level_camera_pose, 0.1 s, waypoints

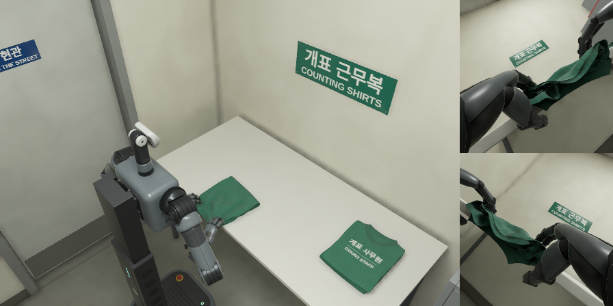R -138 1672 1312, 38 59 71, 28 -81 52, 67, tips 17 5 124, 27 88 125, 6 89 125, -16 87 121. L -258 1676 1472, 79 54 30, -51 84 -18, 52, tips 17 -13 124, 27 -82 125, 6 -82 125, -15 -79 121. Base. Camera 1668, -2 65 76, 100 4 0
R465918578538559571528419552067t500500500i500500500m500500500r500500500 L436919618579554530449584482052t500500500i500500500m500500500r500500500 B500500500

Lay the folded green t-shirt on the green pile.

R466919579541551576525414545061t500506500i500495500m500499500r500496500 L435919618581550530453586483047t500495500i500504499m500501500r500503500 B499500500
